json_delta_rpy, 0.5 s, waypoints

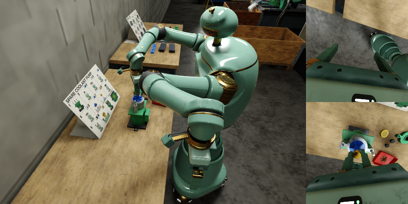R 468 55 241, 1 0 -100, 38 -92 0, 24. L 205 580 360, 0 0 -100, 0 -100 0, 110. Base. Camera 299 899 853, 7 -78 -63, -99 -10 2

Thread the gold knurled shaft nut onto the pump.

{"right": {"position": {"x": 0.1, "y": -0.2, "z": -3.7}, "rotation": {"roll": 0.0, "pitch": 0.1, "yaw": 0.4}, "grip": 0.00}, "left": {"position": {"x": -0.2, "y": 0.0, "z": 0.1}}, "base": {"forward": 0.0, "left": 0.2, "turn_left": 0.0}}
